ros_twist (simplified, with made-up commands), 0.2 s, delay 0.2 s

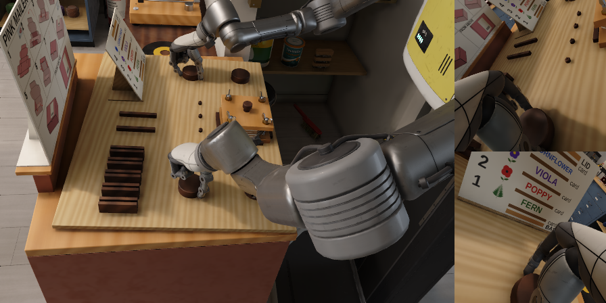R 612 -393 26, -3 1 -100, 94 -33 -3, 41, tips 10 -5 133, 20 57 130, 7 49 68, -11 47 60. L 571 65 33, -1 0 -100, -71 71 1, 37, tips 12 -12 134, 18 -81 135, 7 -49 67, -11 -46 60. Base. Camera 580 687 735, -10 -72 -69, -99 2 11

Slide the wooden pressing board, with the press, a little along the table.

right_twist: {linear: {x: -0.092, y: 0.032, z: -0.040}, angular: {x: 0.04, y: 0.10, z: -0.02}}
right_gripper: {position: 0.025}
right_thumb: {thumb_x: 0.000, thumb_y: 0.000, thumb_z: 0.000}
right_index: {index_x: -0.001, index_y: 0.006, index_z: 0.005}
right_middle: {middle_x: 0.000, middle_y: 0.000, middle_z: 0.000}
right_ring: {ring_x: 0.000, ring_y: 0.000, ring_z: 0.000}
left_twist: {linear: {x: -0.007, y: 0.004, z: 0.000}, angular: {x: 0.00, y: 0.00, z: -0.05}}
left_gripper: {position: 0.022}
left_thumb: {thumb_x: 0.000, thumb_y: 0.000, thumb_z: 0.000}
left_index: {index_x: 0.000, index_y: 0.000, index_z: 0.000}
left_middle: {middle_x: 0.000, middle_y: 0.000, middle_z: 0.000}
left_ring: {ring_x: 0.000, ring_y: 0.000, ring_z: 0.000}
cmd_vel: {linear: {x: 0.000, y: 0.000}, angular: {z: 0.00}}
